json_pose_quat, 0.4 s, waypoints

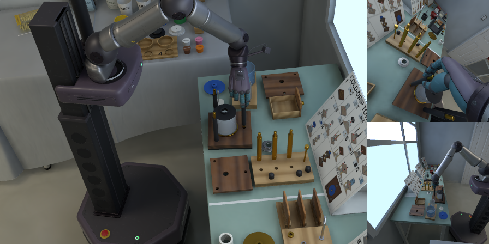R 545 63 166, -1 0 -100, 18 -98 0, 11, tips 15 34 125, 23 58 126, 7 61 125, -10 42 58, -22 41 52. Base. Camera 726 -1293 1490, -21 66 -72, 97 20 -10
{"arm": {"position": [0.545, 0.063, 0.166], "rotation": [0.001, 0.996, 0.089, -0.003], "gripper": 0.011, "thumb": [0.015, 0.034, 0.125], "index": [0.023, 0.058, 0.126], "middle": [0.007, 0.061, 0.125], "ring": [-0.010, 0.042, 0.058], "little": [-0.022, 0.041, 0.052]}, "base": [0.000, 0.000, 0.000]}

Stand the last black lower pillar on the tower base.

{"arm": {"position": [0.545, 0.063, 0.155], "rotation": [0.000, 0.996, 0.095, -0.003], "gripper": 0.000, "thumb": [0.015, 0.042, 0.123], "index": [0.023, 0.054, 0.125], "middle": [0.006, 0.057, 0.124], "ring": [-0.010, 0.042, 0.057], "little": [-0.021, 0.041, 0.053]}}
